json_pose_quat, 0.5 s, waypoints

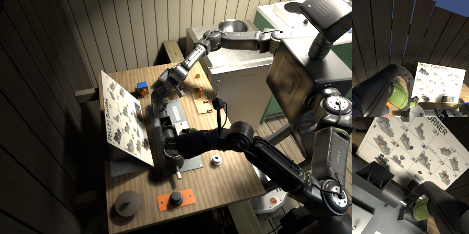R 622 -124 81, -2 0 -100, 99 10 -2, 7, tips 15 35 125, 23 57 125, 6 56 125, -10 43 56, -22 42 51. L 591 227 339, 28 -71 -64, -93 -37 0, 46, tips 15 -16 124, 23 -77 126, 6 -78 125, -10 -40 66, -22 -39 60. Base. Camera 651 668 970, -8 -63 -77, -99 14 0
{"right": {"position": [0.622, -0.124, 0.081], "rotation": [0.007, -0.669, -0.743, 0.006], "gripper": 0.007, "thumb": [0.015, 0.035, 0.125], "index": [0.023, 0.057, 0.125], "middle": [0.006, 0.056, 0.125], "ring": [-0.010, 0.043, 0.056], "little": [-0.022, 0.042, 0.051]}, "left": {"position": [0.591, 0.227, 0.339], "rotation": [0.238, 0.750, -0.509, 0.348], "gripper": 0.046, "thumb": [0.015, -0.016, 0.124], "index": [0.023, -0.077, 0.126], "middle": [0.006, -0.078, 0.125], "ring": [-0.010, -0.040, 0.066], "little": [-0.022, -0.039, 0.060]}, "base": [0.000, 0.000, 0.000]}

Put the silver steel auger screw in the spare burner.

{"right": {"position": [0.622, -0.118, 0.080], "gripper": 0.000, "thumb": [0.016, 0.052, 0.118], "index": [0.022, 0.050, 0.123], "middle": [0.005, 0.045, 0.119]}, "left": {"ring": [-0.010, -0.040, 0.065], "little": [-0.022, -0.039, 0.059]}}
